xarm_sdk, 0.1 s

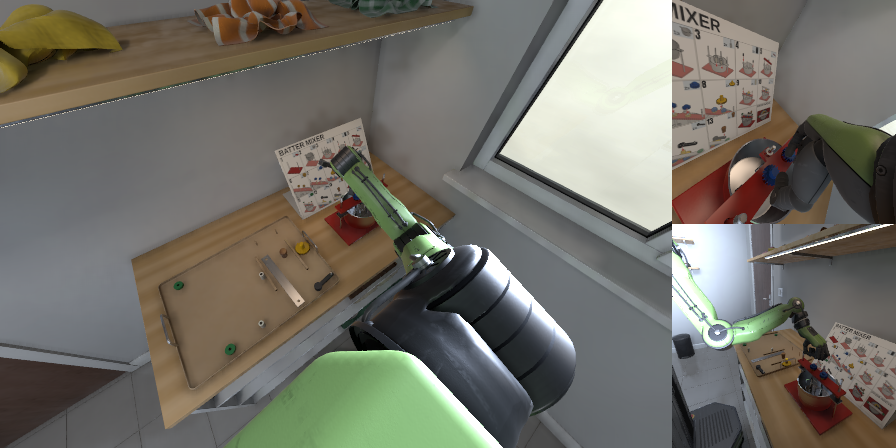R 506 -497 194, -1 -3 -100, 28 -96 2, 15, tips 17 26 106, 17 68 108, 7 44 74, -10 40 66. Base. Head -41 53. Camera 106 -49 766, 46 -40 -80, -65 -76 0
arm.set_servo_cartesian([506.3, -497.0, 193.5, 178.8, 1.1, 16.1])
arm.set_gripper_position(129)
arm.move_thumb(17.1, 26.3, 106.3)
arm.move_index(17.3, 68.0, 108.2)
arm.move_middle(6.6, 43.6, 73.9)
arm.move_ring(-9.9, 40.4, 66.0)
base.move(0.0, 0.0, 0.0)
head.move(-40.8, 52.7)

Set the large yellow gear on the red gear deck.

arm.set_servo_cartesian([506.3, -497.0, 193.4, 178.8, 1.1, 16.1])
arm.set_gripper_position(391)
arm.move_thumb(17.6, 4.5, 122.8)
arm.move_index(19.7, 92.9, 124.3)
arm.move_middle(4.5, 62.0, 110.0)
arm.move_ring(-9.9, 40.3, 65.4)
